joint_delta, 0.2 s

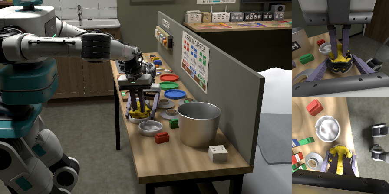R joints 94 22 -109 95 86 -67 0, 484 -58 31, 13 5 -99, -96 26 -11, 17. L joints 67 23 -90 64 -41 56 -92, 484 -58 20, -21 -84 -50, -97 25 0, 95. Torso joints 317. Base. Camera 435 -1337 606, 5 93 -36, 100 -6 0

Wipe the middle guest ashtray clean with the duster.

R489481503457504502479492 L501499500498500501500490 B500500500
